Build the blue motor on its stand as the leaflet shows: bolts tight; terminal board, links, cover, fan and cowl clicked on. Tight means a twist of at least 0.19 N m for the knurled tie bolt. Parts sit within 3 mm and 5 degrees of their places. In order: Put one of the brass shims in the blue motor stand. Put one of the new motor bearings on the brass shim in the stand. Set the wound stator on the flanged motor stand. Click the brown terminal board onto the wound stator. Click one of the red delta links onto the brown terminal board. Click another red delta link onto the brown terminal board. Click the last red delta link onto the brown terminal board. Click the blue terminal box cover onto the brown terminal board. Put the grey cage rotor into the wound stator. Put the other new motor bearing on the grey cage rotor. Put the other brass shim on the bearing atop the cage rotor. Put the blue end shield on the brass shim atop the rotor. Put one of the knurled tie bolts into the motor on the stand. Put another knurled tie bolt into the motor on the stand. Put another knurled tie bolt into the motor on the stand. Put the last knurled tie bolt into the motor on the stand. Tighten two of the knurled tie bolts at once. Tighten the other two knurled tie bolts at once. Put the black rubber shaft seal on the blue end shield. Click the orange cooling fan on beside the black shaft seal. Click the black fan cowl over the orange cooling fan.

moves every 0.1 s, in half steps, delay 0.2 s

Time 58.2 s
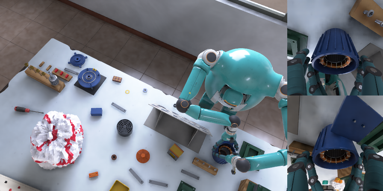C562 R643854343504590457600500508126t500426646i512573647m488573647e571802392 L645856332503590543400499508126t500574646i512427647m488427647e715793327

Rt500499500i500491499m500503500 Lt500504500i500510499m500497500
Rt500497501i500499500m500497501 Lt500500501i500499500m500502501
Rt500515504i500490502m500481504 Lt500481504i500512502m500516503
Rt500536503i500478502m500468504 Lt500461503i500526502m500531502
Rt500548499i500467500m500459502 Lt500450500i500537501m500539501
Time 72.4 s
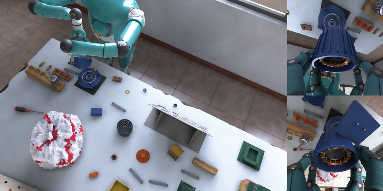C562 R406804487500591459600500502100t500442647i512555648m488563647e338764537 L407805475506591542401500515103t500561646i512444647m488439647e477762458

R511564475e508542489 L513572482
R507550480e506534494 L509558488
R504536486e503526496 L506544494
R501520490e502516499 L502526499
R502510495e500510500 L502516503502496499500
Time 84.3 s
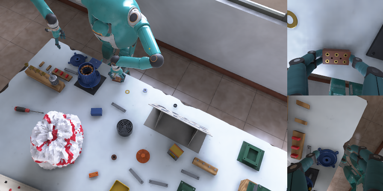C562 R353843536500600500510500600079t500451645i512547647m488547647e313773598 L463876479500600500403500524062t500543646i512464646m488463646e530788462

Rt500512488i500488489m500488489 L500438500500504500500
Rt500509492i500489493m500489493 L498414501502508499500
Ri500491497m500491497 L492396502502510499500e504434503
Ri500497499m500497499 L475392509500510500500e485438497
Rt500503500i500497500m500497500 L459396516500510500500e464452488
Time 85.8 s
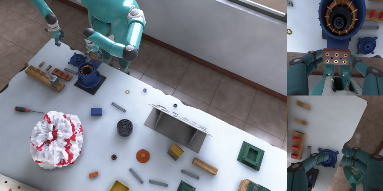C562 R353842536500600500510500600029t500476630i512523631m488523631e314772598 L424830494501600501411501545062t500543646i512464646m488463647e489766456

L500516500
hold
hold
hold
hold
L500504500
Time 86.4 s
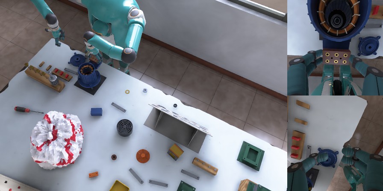C562 R353842536500600500510500600030t500476630i512523631m488523631e314772598 L423837495500600501411500546062t500543646i512464646m488463647e487771455

L501508497
L501510497499500498500
L499512498
L500512500
L500510500
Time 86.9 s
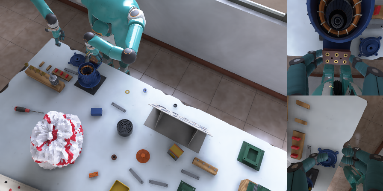C562 R353842536500600500510500600030t500476630i512523631m488523631e314772598 L424838494501600501411500546062t500543646i512464646m488463647e487772455

L500506500
L500506500
hold
L500504500
L500504500
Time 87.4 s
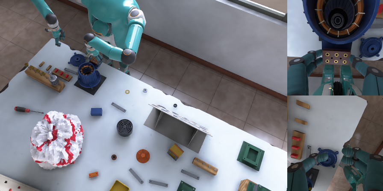C562 R353842536500600500510500600030t500476630i512523631m488523631e314772598 L424841494501600501411501546062t500543646i512464646m488463647e486774455

L500504500
L500504500
L500506500
L500508500
hold
L500500500
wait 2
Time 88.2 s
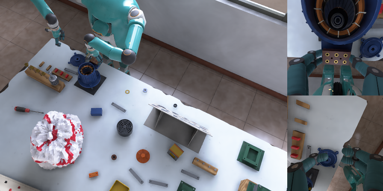C562 R353843537500600500510500600030t500476630i512523631m488523631e314772598 L423842494501600501411500546062t500543645i512464646m488463647e486774455

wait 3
L500502500t500476496i500519497m500519496
L500508500t500467492i500525494m500526493
L500512500t500466491i500527494m500527493
L500516500t500465491m500528493
L502520499t500466491
L502520499
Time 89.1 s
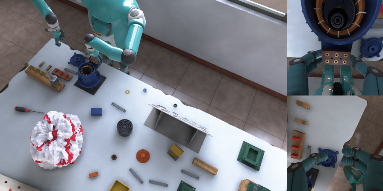C562 R353842537500600500510500600030t500476630i512523631m488523631e314772598 L423842494501600501411500546061t500542645i512464646m488464646e486774455

L502520499t500467492i500526494m500526494
hold
hold
L502514499t500469492i500525494
L502506499
L502500499
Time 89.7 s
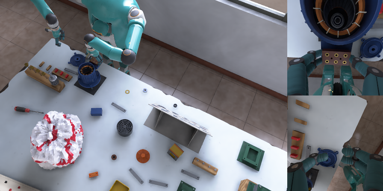C562 R353843537500600500510500600030t500476630i512523631m488523631e314773598 L423842494501600500411501546061t500542645i512464646m488463646e486775455

L502496499
hold
L500496500
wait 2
Lt500475495i500519496m500520496
L502494499t500491499i500507499m500507499
Lt500501500i500499500m500499500
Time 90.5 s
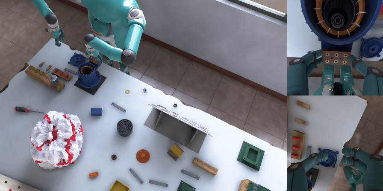C562 R353842536500600500510500600030t500476630i512523631m488523631e314772598 L423842494501600501411501546062t500542645i512464646m488464646e486775455

L500494500t500502500i500498500m500498500
Lt500503500i500497500m500497500
Lt500503500i500496500m500496500
Lt500504500i500493500m500493500
Lt500501500m500494500
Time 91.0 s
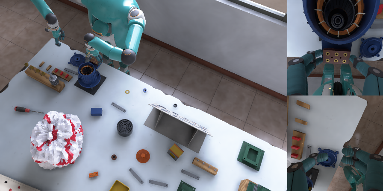C562 R353842536500600500510500600030t500476630i512523631m488523631e314772598 L423841494501600501411501546068t500546645i512461646m488461647e486774455

R501500497t500503500i500497500m500497500 L501498502t500501500i500494500m500495500
R503498489500496500500t500504499i500497499m500497499 L501490502t500502500i500495500m500495500
R507494476500490500500t500503500i500497500m500497500 L500478500i500496500
R512486452500480500500t500504498i500497498m500497498 L499458498
R516480429500472500500t500500501i500499500m500499500 L505442497t500502500i500497500m500497500
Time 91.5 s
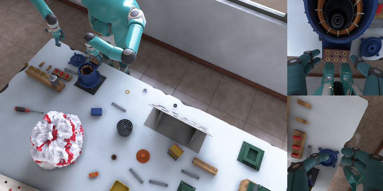C562 R354842535500600500507500600025t500478629i512521630m488521630e313773597 L424839495501600501411501546079t500549645i512453646m488453647e486773455

R522476408500462500500t500502499i500497499m500497499 L536444482t500505500i500494500m500494500
R527474391500456500500t500499501i500501501m500501501 L567458468
R529470383500454500500 L589482455500500500500
R531470382498454501500 L599504452e624490514
R530476385498450501500 L597522453500500500500
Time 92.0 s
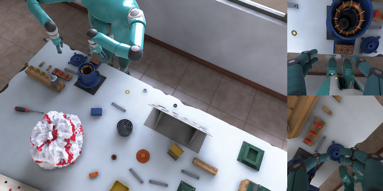C562 R359836511500600501475499597022t500480629i512519630m488519630e315778575 L433826489501600500411500546090t500554645i512447646m488447647e497766455

R527488389498446501500 L594536455
R523528405498442501500 L589546455498500501500
R519572430498438501500 L584548458
R509604463499442498500 L572544465
R501614490497452499500 L558536472
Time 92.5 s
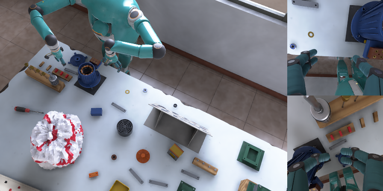C562 R366836482500600501430499572024t500479629i512520630m488520630e327780548 L459835477500600500411500546091t500555645i512446646m488446647e530766462

R498608501497468499500 L538526481
R499588503497484499500 L523516487
R499560503 L510508494
R501536502
R501518502500500500500
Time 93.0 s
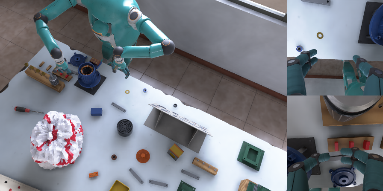C562 R367863480500600500411500546024t500479629i512520630m488520630e332794544 L471843471500600500411500546091t500555645i512446646m488446647e544767470

R498506501
hold
hold
R497506502
R493514504500502500500
R492526502
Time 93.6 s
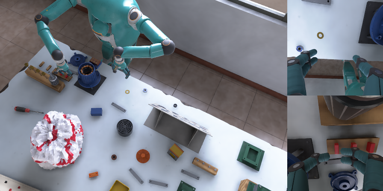C562 R367866480500600500411500546024t500479629i512520630m488520630e332797545 L471843471500600500411500546091t500555645i512446646m488446647e544767470

R494532501498502501500
R497528502
R498520501
hold
R501508502
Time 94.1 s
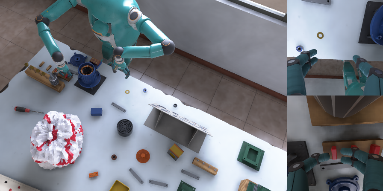C562 R365872480500600500412500548024t500479629i512520630m488520630e332800546 L471843471500600500411500546091t500555645i512446646m488446647e544767470

Rt500505500i500495500m500496500 L499500498
hold
Rt500505500m500496500
Rt500503500i500495500m500496500
Rt500502500m500496500
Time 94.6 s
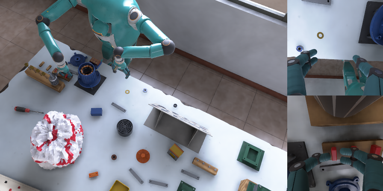C562 R365873480499600500412499548018t500482629i512518630m488518630e333800545 L471843471500600500411500546091t500555645i512446646m488446647e544767470

Rt500502500i500495500m500496501
Rt500503500i500495500m500496501
Rt500503500i500495500m500495500
Rt500503500i500495500
Rt500499500i500500499m500494500
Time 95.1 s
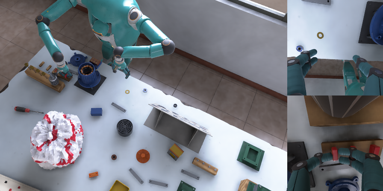C562 R365873480498600500412499548012t500486630i512514631m488516631e333800545 L471843471500600500411500546091t500555645i512446646m488446647e544767470

Ri500501500
Rt500501498i500498499m500499499
Rt500504497i500496499m500498498
Rt500507496i500494498m500498498
hold
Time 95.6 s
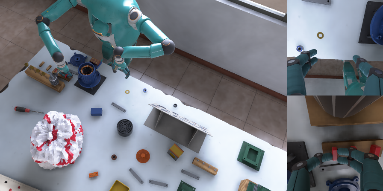C562 R365873480499600500412499548010t500486630i512513630m488512631e333800545 L471843471500600500411500546091t500555645i512446646m488446647e544767470

hold
hold
hold
R498496501
R498488501502500499500 L499502498
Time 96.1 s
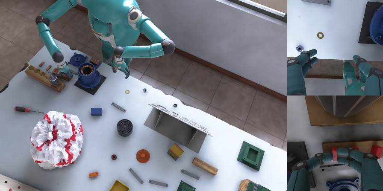C562 R365873480499600499412500548008t500487629i512512630m488512630e333800546 L471842471500600500411500546091t500555645i512446646m488446647e544767470

R500480500
R500472500
R500462500
R500448500
R500428500
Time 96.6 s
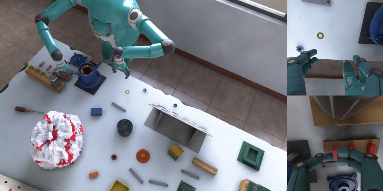C562 R365868480500600500412500548008t500487629i512512630m488512630e332798546 L471843470500600500411500546091t500555645i512446646m488446647e544767470

R502408499e492446498
R504396500
R510392501
R532402508
R557412512
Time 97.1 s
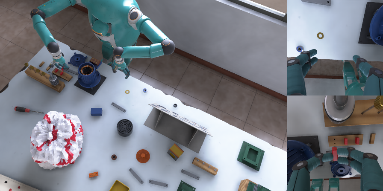C562 R366844480500600500412500548008t500487629i512512630m488513630e330786546 L471843471500600500411500546091t500555645i512446646m488446647e544767470

R582438516
R600464520
R608484522 L500500500
R611492523
R611496523
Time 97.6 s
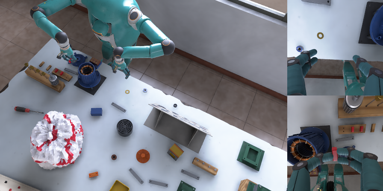C562 R386827484500600500412500547008t500487629i512512630m488513630e334777539 L471843471500600500411500546091t500555645i512446646m488446647e544767470

R609498524499500498500
R609500524
R603504521
R580516517500500500500
R552530512
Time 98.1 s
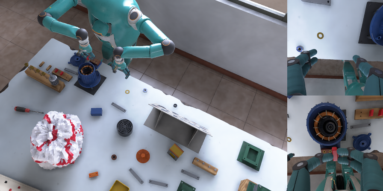C562 R417826491500600499412500547008t500487629i512512630m488513630e349776526 L471843471500600500411500546091t500555645i512446646m488446647e544767470

R524532505
R505526502
R500514500
hold
hold
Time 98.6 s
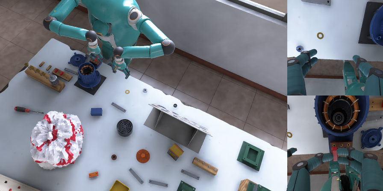C562 R427833493500600500412500547008t500487629i512512630m488513630e358779521 L471843471500600500411500546091t500555645i512446646m488446647e544767470

hold
R500500500500502504500 L500500500497500499500
R502502499503502510500
R503502498504504511500
R504502500503504510500 L500500500
R502502499501502506500
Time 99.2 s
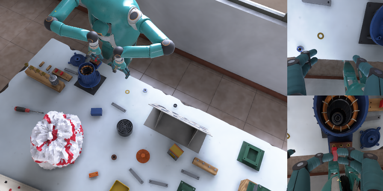C562 R427833492496600501413496549008t500487629i512512630m488513630e360779520 L471843471500600499411501546091t500555645i512446646m488446647e544767470

hold
hold
hold
R501502502
R501506502501500502500
R501510502
